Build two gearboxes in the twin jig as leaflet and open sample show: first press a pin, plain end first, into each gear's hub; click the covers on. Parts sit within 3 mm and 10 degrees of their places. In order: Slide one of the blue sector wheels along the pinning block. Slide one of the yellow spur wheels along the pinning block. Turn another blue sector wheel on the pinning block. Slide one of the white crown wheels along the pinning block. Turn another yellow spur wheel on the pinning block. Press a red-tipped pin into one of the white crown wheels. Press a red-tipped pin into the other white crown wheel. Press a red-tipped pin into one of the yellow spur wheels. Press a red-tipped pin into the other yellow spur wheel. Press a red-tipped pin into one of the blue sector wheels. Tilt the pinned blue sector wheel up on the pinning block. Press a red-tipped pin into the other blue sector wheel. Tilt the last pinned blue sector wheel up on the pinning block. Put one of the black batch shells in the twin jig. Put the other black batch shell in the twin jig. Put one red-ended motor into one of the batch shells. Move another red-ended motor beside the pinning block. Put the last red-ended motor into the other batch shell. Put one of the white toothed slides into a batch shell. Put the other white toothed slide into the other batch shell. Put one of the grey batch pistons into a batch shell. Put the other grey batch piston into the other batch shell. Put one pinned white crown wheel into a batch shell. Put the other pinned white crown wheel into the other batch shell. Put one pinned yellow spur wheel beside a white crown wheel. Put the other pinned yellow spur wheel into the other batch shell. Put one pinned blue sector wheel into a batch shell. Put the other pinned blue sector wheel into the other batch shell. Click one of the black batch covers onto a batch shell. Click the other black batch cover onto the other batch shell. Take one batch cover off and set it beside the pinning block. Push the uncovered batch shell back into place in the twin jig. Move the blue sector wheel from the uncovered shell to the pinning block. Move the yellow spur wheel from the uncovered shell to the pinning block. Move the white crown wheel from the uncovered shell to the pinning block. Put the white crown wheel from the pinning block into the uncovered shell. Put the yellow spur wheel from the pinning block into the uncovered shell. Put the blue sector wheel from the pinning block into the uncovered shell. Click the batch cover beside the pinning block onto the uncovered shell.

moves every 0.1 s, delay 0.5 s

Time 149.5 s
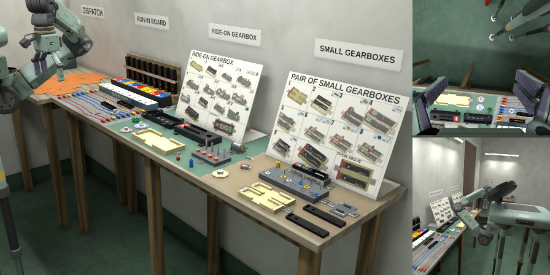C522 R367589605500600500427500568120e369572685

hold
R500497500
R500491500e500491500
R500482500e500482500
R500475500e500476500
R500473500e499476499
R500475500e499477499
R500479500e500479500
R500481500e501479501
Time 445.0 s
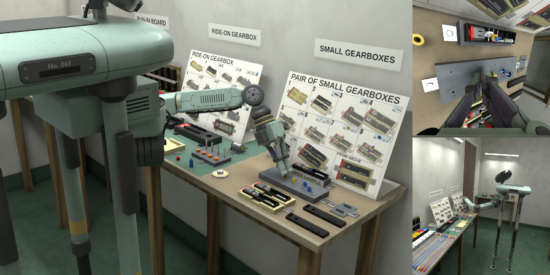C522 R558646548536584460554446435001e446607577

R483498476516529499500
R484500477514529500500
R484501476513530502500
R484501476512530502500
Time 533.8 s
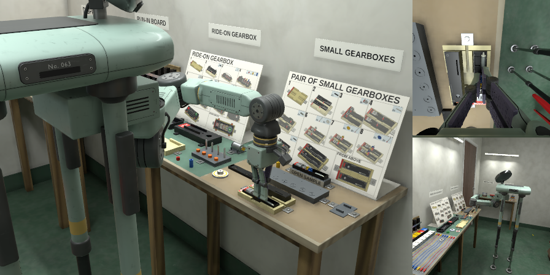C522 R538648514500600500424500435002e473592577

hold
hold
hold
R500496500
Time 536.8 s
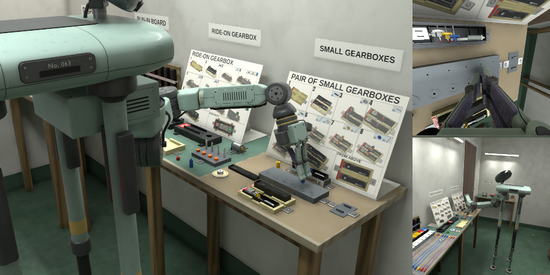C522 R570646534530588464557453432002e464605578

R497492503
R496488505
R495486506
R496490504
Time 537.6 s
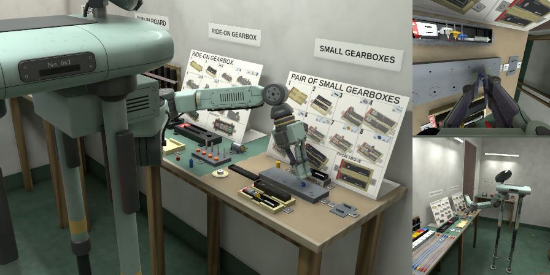C522 R568643536531588464559452435008e462604578

hold
R492496497506510498500
R484492494513521497500
R478492491516528496500
R475496490515530497500
R474498491515530498500
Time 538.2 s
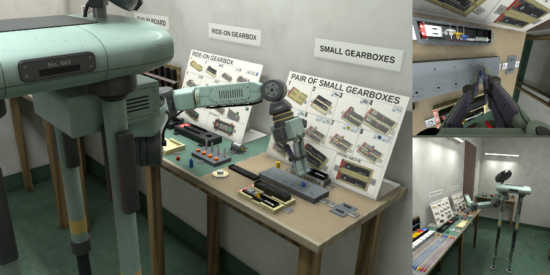C522 R568642536531588463559452435008e462604578

R473499490515531499500
R473499490514532500500
R474499490512532501500e499495500
R474499490511532502500
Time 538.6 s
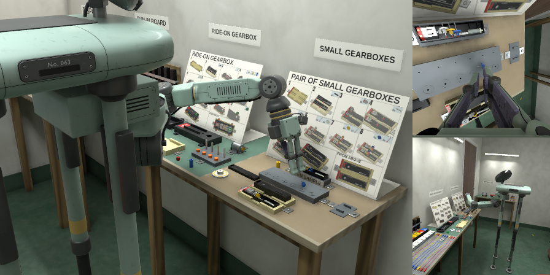C522 R561639534525592471534464413008e461599578

R474499489511533503500
R473499489511533503500
R474499490510533504500
R476499491508530505500
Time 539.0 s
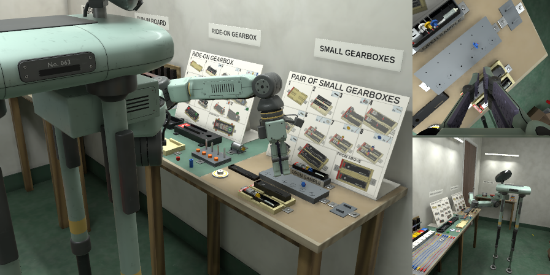C522 R550638530516597482490483402008e459595578

R480499492507525505500
R488500495504515503500
hold
R499500500
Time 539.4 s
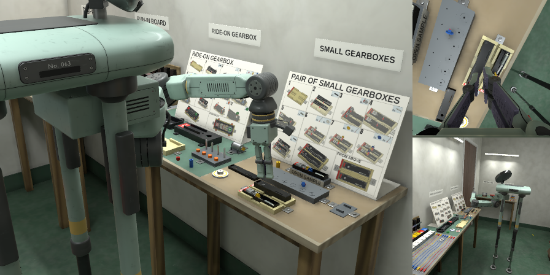C522 R538638525506600493446497416008e460592578

hold
hold
hold
hold
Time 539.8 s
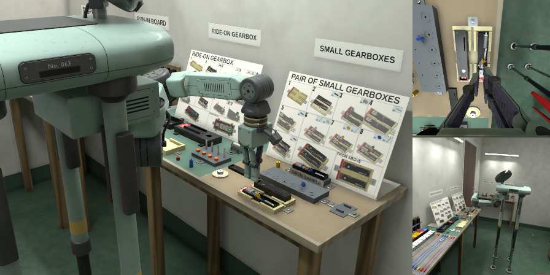C522 R532638522500600500424501435008e461590578

hold
R506506491500494500511
R511513482500489500500
R510518481500488500500
R506517488500490500500
R503511495
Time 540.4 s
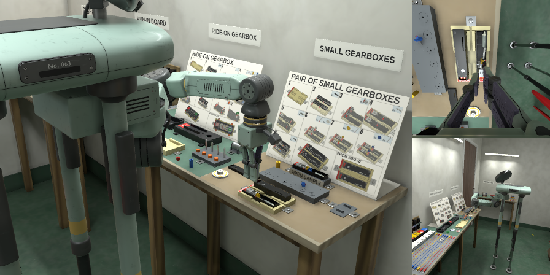C522 R531638523500600500424500435008e461590578

hold
hold
hold
R500504500
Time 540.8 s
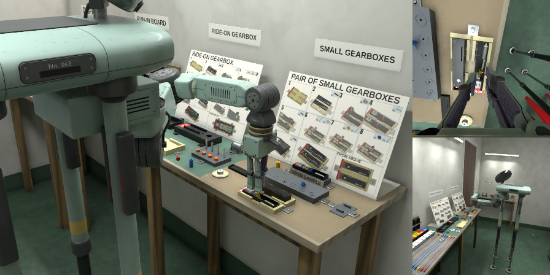C522 R535644516500600500435500424019e469589577

R500507500
R500508500500499500500
R500506500
R499504499
hold
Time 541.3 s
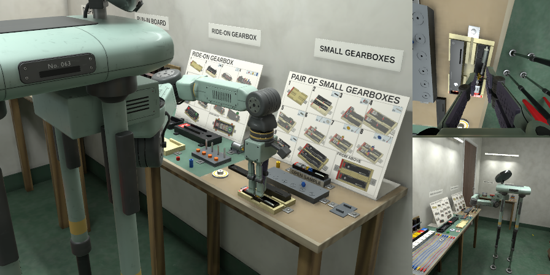C522 R535646516500600500436500424019e469590577

R499500499
R499500499
R499500499
hold
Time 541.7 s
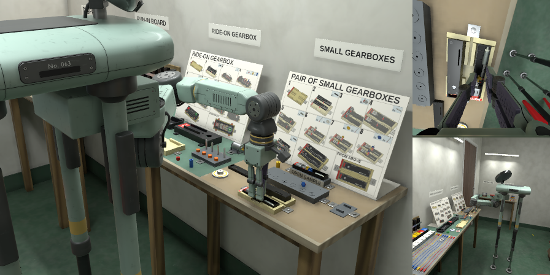C522 R535648516500600500436500423019e469591577

hold
R501500500500500500496
R501500501500500500493
R501500502
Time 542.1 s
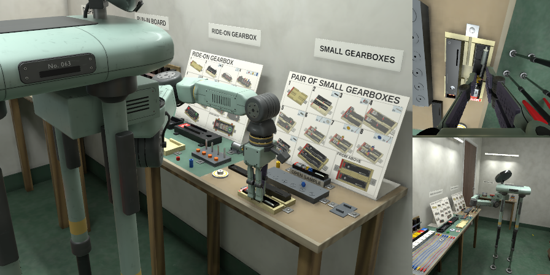C522 R535648515500600500436500423019e469591577

R501500502500500500495
hold
R502501501
hold
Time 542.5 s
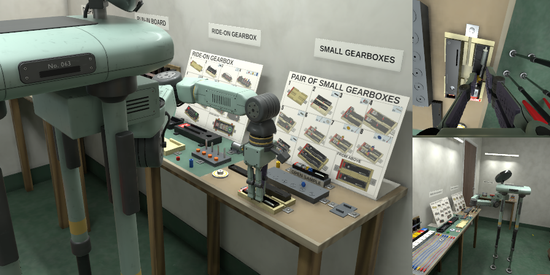C522 R535648515500600500436500423014e469591577

R501500502500500500492
R501500502
hold
hold
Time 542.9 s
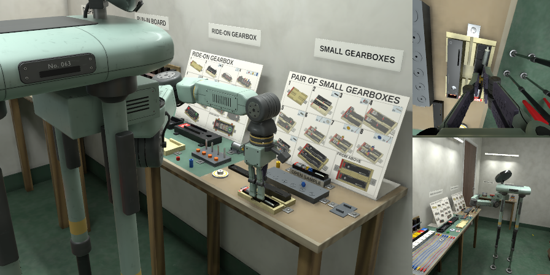C522 R536649516500600500436500423008e469591577

hold
hold
R500497500
R500495500
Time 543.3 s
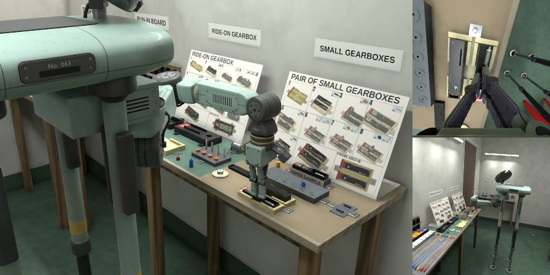C522 R536649517500600500436500423002e469591577

R500494500
R500496500
hold
hold
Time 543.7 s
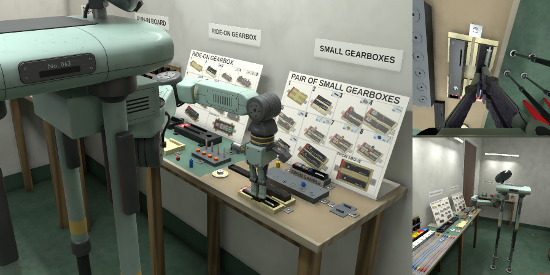C522 R536648517500600500436500423002e469591577

hold
R500496500
R500492500
R500490500
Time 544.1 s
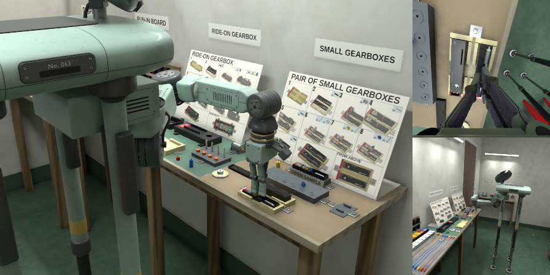C522 R536647517500600500436500423002e469590577

R500491500
R500494500
hold
hold
hold
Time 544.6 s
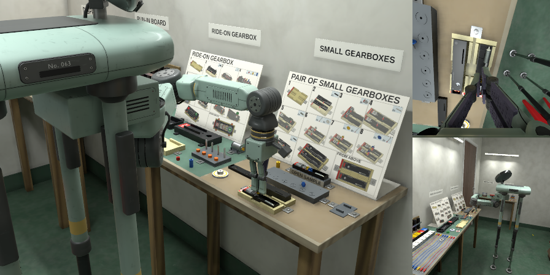C522 R536644517500600500436500423002e469589577

R505495507496490498500e490507502
R511490515492479495500e479511503
R515491522489472494500
R518496525488470494500
R519499527487469495500
